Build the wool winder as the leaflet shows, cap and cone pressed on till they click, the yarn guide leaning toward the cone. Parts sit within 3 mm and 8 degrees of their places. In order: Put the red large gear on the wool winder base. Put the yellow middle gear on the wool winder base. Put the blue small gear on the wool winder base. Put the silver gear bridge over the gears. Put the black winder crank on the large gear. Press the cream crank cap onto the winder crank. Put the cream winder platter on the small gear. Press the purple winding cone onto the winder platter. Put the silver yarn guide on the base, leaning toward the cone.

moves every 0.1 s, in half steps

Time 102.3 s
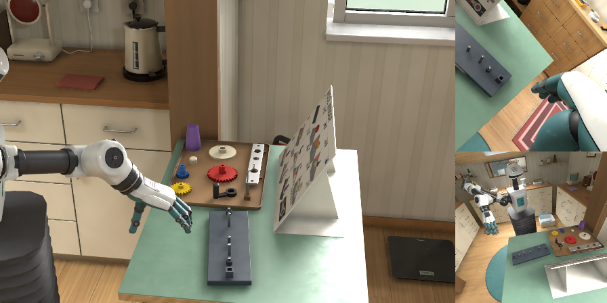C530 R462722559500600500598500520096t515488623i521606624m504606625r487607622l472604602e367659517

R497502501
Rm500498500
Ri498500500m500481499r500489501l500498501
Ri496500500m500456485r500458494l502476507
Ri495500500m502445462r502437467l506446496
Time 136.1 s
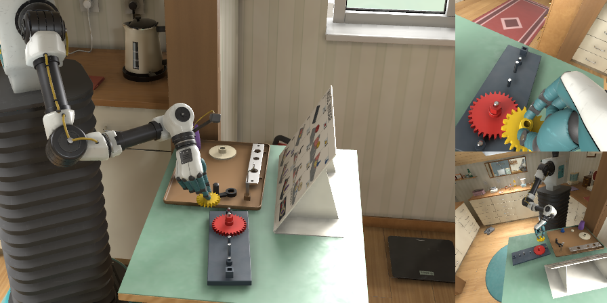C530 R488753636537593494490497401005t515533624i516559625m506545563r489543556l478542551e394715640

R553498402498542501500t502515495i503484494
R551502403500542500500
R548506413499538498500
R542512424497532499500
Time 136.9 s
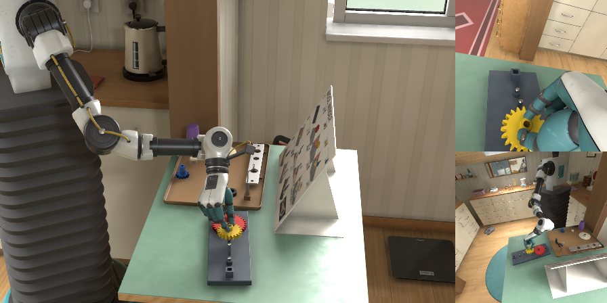C530 R501760611532593481456497410004t515532624i516558625m506545563r489543556l478542551e416713651

R497508503t502511497i501490497r500501499
Rt502507498i500494498
Rr501500500
Rm500500501r500499501l501499501
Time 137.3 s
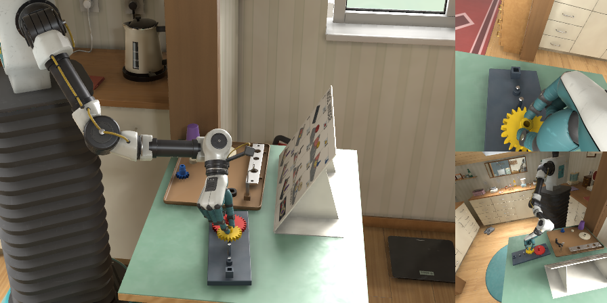C530 R501761611532593481456497410005t516532624i516559626m506545563r490543556l478542551e416714652

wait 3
R498496501
hold
hold
R498494501
hold
hold
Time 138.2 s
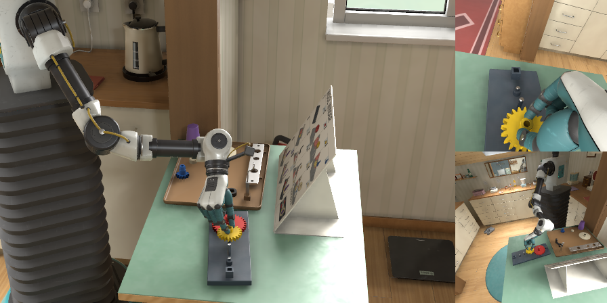C530 R501760611532593481457497410005t516532624i516560626m506545564r490542557l478541552e416714652

R496496502500502500500t501510497i502488496
R496498502500504500500t501513496i502486495
Rt501514496m500500499r500501499l500501499
R499500503499504498500
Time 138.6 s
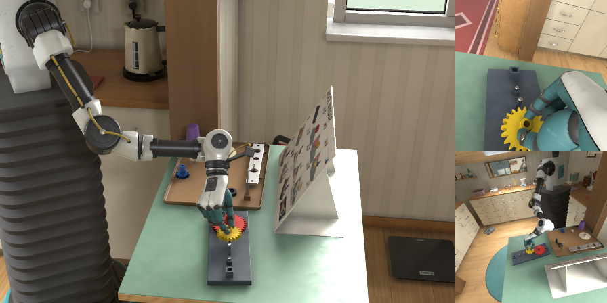C530 R501761611532593480455497411005t516533624i516559625m506545563r490543556l478542551e416714652

R498502501499504498500
R498506501
R496508502
R497508503
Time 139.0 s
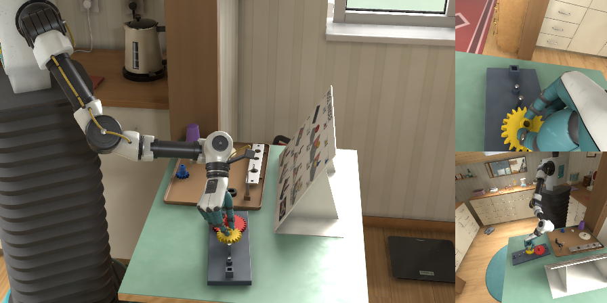C530 R501762611532592480453497412004t516533624i516559625m507545563r490543556l478542551e417714654

R497510503
R499510503
R498510501
R498508501
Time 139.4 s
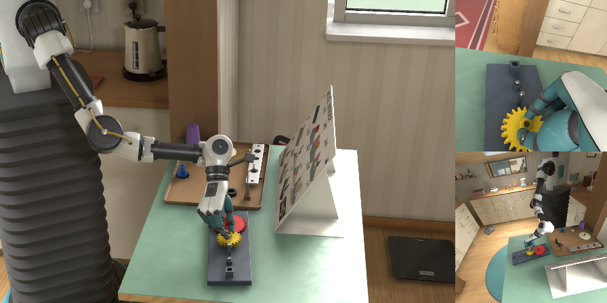C530 R501765611532592480453497412004t516533624i516559625m507545563r490543556l478542551e417715655

R498508501
R498508501
R498508501
R497506503
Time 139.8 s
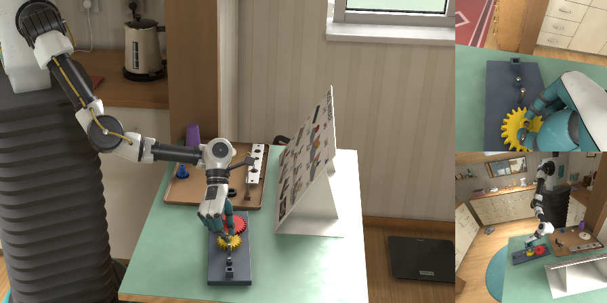C530 R501768611532592480453497412005t516532624i516559625m507545563r490543556l478542551e417715656

R499504503
hold
R498498501t502515495i503484494
Rt502518494i504481493
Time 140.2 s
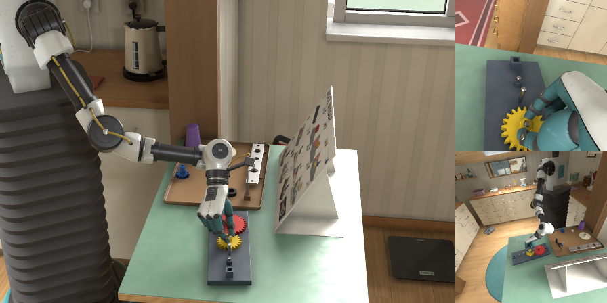C530 R501768611532592480453497412004t516533624i516559625m507545563r490543556l478542551e417715657

Rt502520493i504480492
Rt501510497i501490497
R500494500t499500500i498500500
Rt500497500i498503500
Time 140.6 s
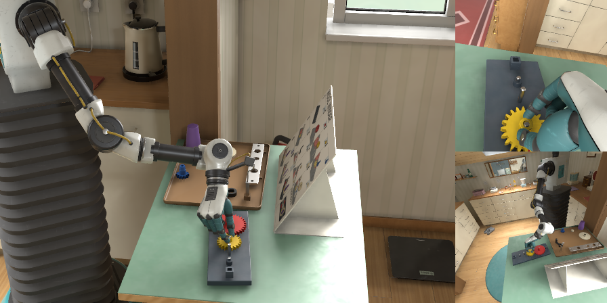C530 R501768611532592480453497412006t515531624i517560626m506545563r490543556l478542551e417715656

R498494501t500496500i498505500
Rt500491500i498511499m500500502r500499502l500499502
Rt500491500m500500504r500497504
Rt500495500m500499504r500497505l501498505
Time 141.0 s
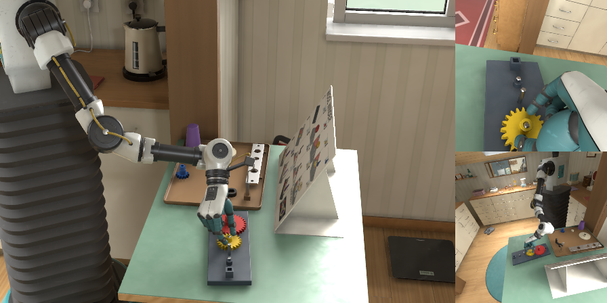C530 R501768610532592480453497412020t515522624i515570625m506545566r490541559l478541553e417715656

Rt500499500i500502500m500499508r500499506l500499503
R499494503m500499507r500500504l501498503
R499486503r500501503l501499503
R498472505500498500500t500501500m500500503r500500503l501499504
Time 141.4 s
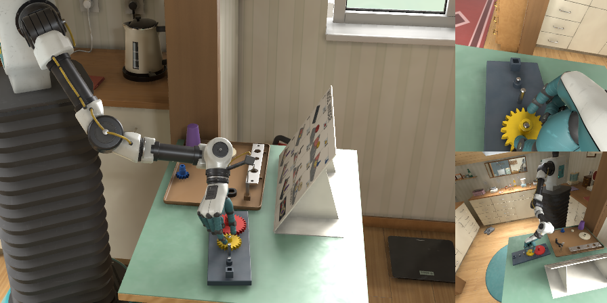C530 R501766611532592480454497412020t515523624i515571625m507543573r490541564l479539558e417715656

R495454515500492500500t500509499i501493499m500501500r500500501l500500502
R494444533500484500500t500501500i500500501m500500501r500500501l500500501
R490448565500468500500t500510498i501490498m500500499r500500499l500501499
R483462596500456500500t499497500i499502500m500500501r500500501l500500501
